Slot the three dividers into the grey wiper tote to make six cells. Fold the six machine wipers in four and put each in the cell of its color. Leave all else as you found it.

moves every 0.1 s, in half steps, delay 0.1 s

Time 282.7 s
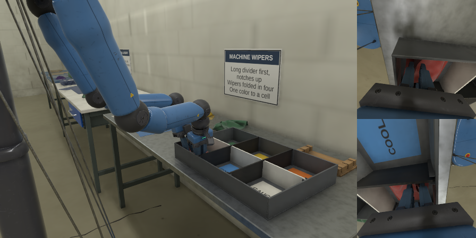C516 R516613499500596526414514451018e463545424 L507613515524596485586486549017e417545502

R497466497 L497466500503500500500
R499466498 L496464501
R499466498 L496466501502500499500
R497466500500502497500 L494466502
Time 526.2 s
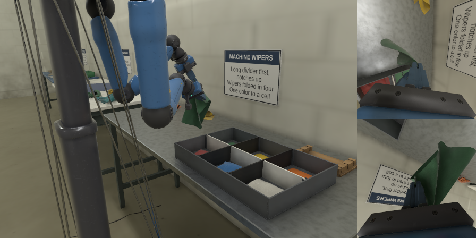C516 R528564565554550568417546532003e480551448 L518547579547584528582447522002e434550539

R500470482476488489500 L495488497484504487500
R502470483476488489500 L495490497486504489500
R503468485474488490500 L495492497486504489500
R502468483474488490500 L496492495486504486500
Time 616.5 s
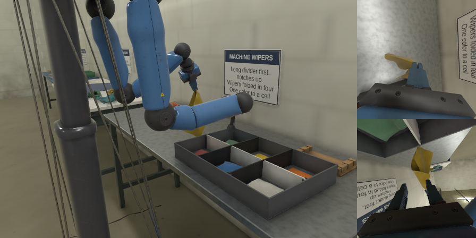C516 R539573531476535591403500475048e482551442 L519555579528584547589459520002e437549536

R496500514 L506476498499506496500
L504488499
L502496499499500498500
hold
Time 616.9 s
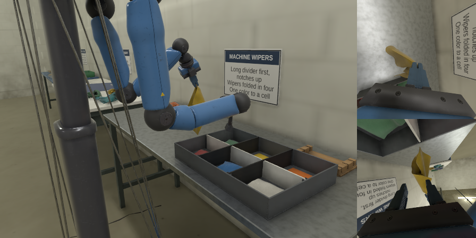C516 R539573533477534591403500475048e482551442 L519551579531583546589458518002e438549537

hold
hold
hold
hold
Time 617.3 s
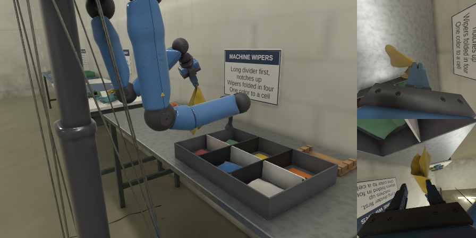C516 R539573533477534591403500475048e482551442 L519551579531583546589457518002e438549536

hold
hold
hold
hold
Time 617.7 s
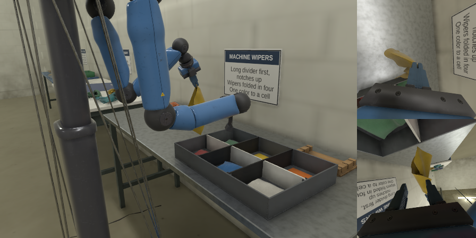C516 R539573533477534591403500475048e482551442 L519551579531583546589457518002e438549537

hold
hold
hold
hold
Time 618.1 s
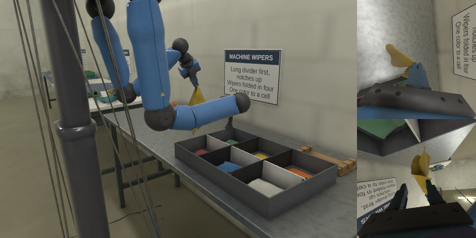C516 R539573533477534591403500475048e482551442 L519551579531583546589457518002e438549537

hold
hold
hold
hold
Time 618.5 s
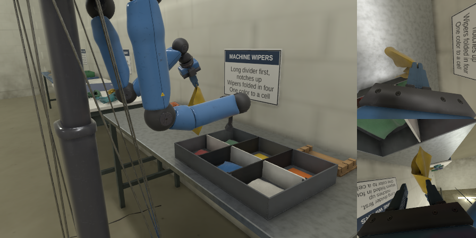C516 R539573533477534591403500475048e482551442 L519551579531583546589457518002e438549536

hold
hold
hold
hold
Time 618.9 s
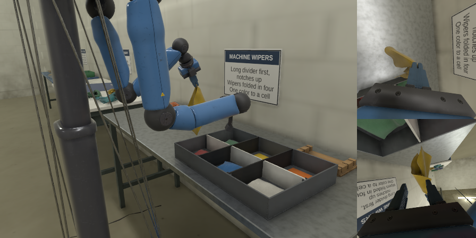C516 R539573533477534591403500475048e482551442 L519551579531583546589457518002e438549537

hold
hold
hold
hold
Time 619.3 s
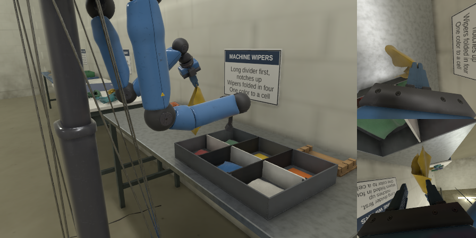C516 R539573533477534591403500475048e482551442 L519551579531583546589457518002e438549537

hold
hold
hold
hold
